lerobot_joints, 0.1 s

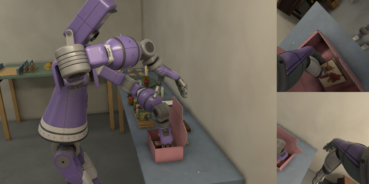R joints 17 114 8 126 93 -57 44, 391 -314 1228, 0 0 -100, 100 0 0, 96, tips 15 -12 123, 21 106 124, 4 106 125, -13 107 122. L joints 70 -1 -88 66 50 -77 -20, 433 -56 845, 14 61 -78, -10 79 60, 12, tips 14 -35 124, 24 -61 125, 6 -63 126, -10 -43 56. Torso joints 521. Base. Camera 113 -1343 1624, 14 93 -34, 99 -16 -3
{"right_j1.pos": 17.3, "right_j2.pos": 114.1, "right_j3.pos": 7.6, "right_j4.pos": 126.0, "right_j5.pos": 92.6, "right_j6.pos": -57.3, "right_j7.pos": 43.7, "right_grip.pos": 100, "right_thumb_x.pos": 14.9, "right_thumb_y.pos": -12.0, "right_thumb_z.pos": 123.1, "right_index_x.pos": 21.1, "right_index_y.pos": 105.6, "right_index_z.pos": 124.2, "right_middle_x.pos": 3.9, "right_middle_y.pos": 106.3, "right_middle_z.pos": 125.3, "right_ring_x.pos": -12.6, "right_ring_y.pos": 106.7, "right_ring_z.pos": 121.6, "left_j1.pos": 69.5, "left_j2.pos": -0.7, "left_j3.pos": -87.7, "left_j4.pos": 65.6, "left_j5.pos": 49.6, "left_j6.pos": -76.6, "left_j7.pos": -19.7, "left_grip.pos": 12, "left_thumb_x.pos": 14.3, "left_thumb_y.pos": -35.0, "left_thumb_z.pos": 124.2, "left_index_x.pos": 23.8, "left_index_y.pos": -61.1, "left_index_z.pos": 125.1, "left_middle_x.pos": 6.4, "left_middle_y.pos": -62.6, "left_middle_z.pos": 125.7, "left_ring_x.pos": -10.3, "left_ring_y.pos": -43.2, "left_ring_z.pos": 55.7, "t1.pos": 521.3, "forward.pos": 0.0, "left.pos": 0.0, "turn_left.pos": 0.0}

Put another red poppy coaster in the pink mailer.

{"right_j1.pos": 17.2, "right_j2.pos": 114.1, "right_j3.pos": 7.6, "right_j4.pos": 126.0, "right_j5.pos": 92.6, "right_j6.pos": -57.3, "right_j7.pos": 43.7, "right_grip.pos": 100, "right_thumb_x.pos": 14.9, "right_thumb_y.pos": -12.0, "right_thumb_z.pos": 123.1, "right_index_x.pos": 21.1, "right_index_y.pos": 105.6, "right_index_z.pos": 124.3, "right_middle_x.pos": 3.9, "right_middle_y.pos": 106.3, "right_middle_z.pos": 125.3, "right_ring_x.pos": -12.6, "right_ring_y.pos": 106.7, "right_ring_z.pos": 121.6, "left_j1.pos": 67.5, "left_j2.pos": 4.3, "left_j3.pos": -84.8, "left_j4.pos": 71.0, "left_j5.pos": 50.5, "left_j6.pos": -69.8, "left_j7.pos": -21.5, "left_grip.pos": 24, "left_thumb_x.pos": 15.3, "left_thumb_y.pos": -26.8, "left_thumb_z.pos": 124.1, "left_index_x.pos": 23.8, "left_index_y.pos": -65.0, "left_index_z.pos": 125.0, "left_middle_x.pos": 6.4, "left_middle_y.pos": -67.2, "left_middle_z.pos": 124.7, "left_ring_x.pos": -10.3, "left_ring_y.pos": -42.1, "left_ring_z.pos": 60.8, "t1.pos": 521.4, "forward.pos": 0.0, "left.pos": -0.1, "turn_left.pos": 0.0}
